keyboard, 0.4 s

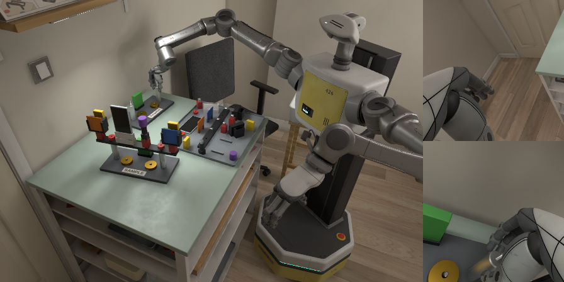R -294 773 1479, 0 100 0, -65 0 76, 29, tips 15 27 134, 26 72 135, 7 73 135, -11 45 65. L 197 639 535, 0 100 0, 86 0 51, 104, tips 9 10 133, 25 -112 135, 6 -113 135, -11 -113 131. Base. Camera 872, 0 61 79, 100 0 0

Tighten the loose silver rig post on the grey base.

R> d1 f1 s1 q39 x9 thumb 1 5 0 index 0 -3 1 middle 0 -4 0 ring 0 0 3
